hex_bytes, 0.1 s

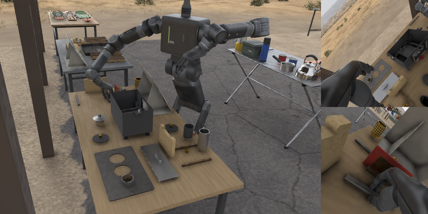R -365 868 1841, 0 100 0, 93 0 38, 9, tips 15 35 124, 24 59 125, 6 60 125, -10 40 64, -21 39 58. L 160 438 1242, 0 100 0, 99 0 12, 96, tips 15 12 123, 21 -106 124, 4 -106 125, -13 -107 122, -28 -104 102. Base. Camera 883, 2 45 89, 100 -4 0

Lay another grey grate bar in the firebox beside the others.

7FF8007F5800800800FFF8008008008008008008008008008017FF7E88048077E8800800800800800800000800800800800800800800800800800800800800800800800800800
